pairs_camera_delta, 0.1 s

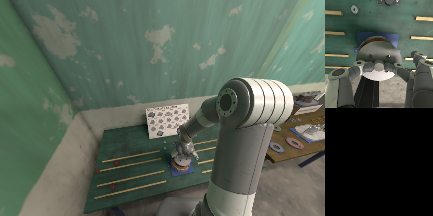R 140 341 781, 1 78 63, 98 -14 16, 20, tips 0 -22 156, 30 95 176, 0 21 159, -30 95 176. Base. Camera 864, 0 -78 -63

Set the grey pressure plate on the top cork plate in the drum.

position x=-3 y=+0 z=+0 rotation rx=+0.0 ry=-0.3 rz=+0.3 grip=-15 thumb thumb_x=+0 thumb_y=+17 thumb_z=-10 index index_x=+0 index_y=+0 index_z=+0 middle middle_x=+0 middle_y=-27 middle_z=-17 ring ring_x=+0 ring_y=+1 ring_z=+0 | base forward=+0 left=+0 turn_left=+0.0
